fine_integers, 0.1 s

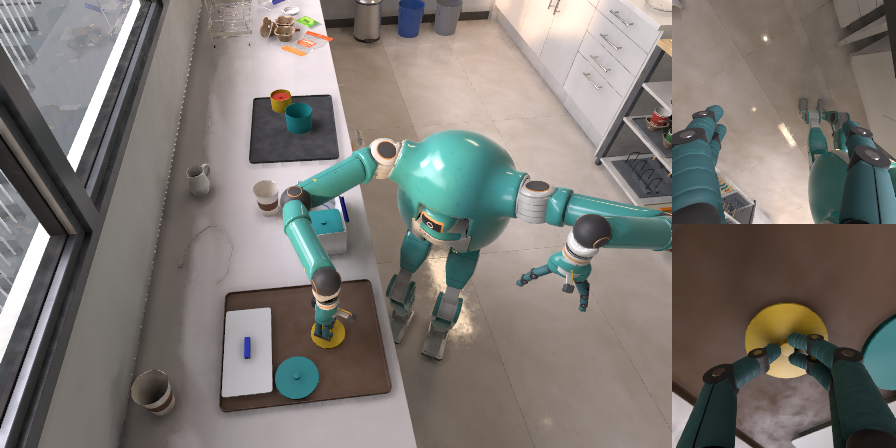R 587 -186 855, 0 1 -100, 100 1 0, 7, tips 0 -12 143, 12 12 145, -12 12 144. L 362 325 1064, 0 0 -100, 0 -100 0, 126, tips 0 75 145, 12 -74 147, -12 -74 147. Base. Camera 1152 105 2025, -60 -28 -75, -43 91 0
58748,-18600,85534,-22050,-22311,-173,680,0,-1182,14273,1152,1190,14454,-1151,1226,14429,36159,32513,106432,31407,22,16,12610,0,7514,14545,1151,-7407,14654,-1152,-7407,14654,0,0,0

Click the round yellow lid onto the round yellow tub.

58788,-18692,85434,-22051,-22294,-129,0,0,-882,14173,1151,990,14354,-1152,1026,14329,36197,32505,106421,31409,21,9,12610,0,7514,14545,1152,-7406,14654,-1151,-7407,14654,-3,-22,-4
